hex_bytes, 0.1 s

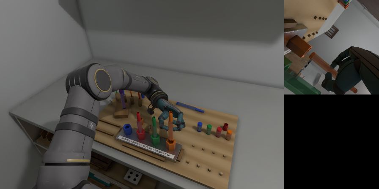R 53 432 386, -23 14 -96, 97 -3 -24, 4, tips 15 26 90, 15 49 91, 5 37 54. Base. Camera 1354, -5 59 81, 100 9 0

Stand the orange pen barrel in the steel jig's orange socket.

8297F88048047E97E0FFF800800800800800800800800800800800800
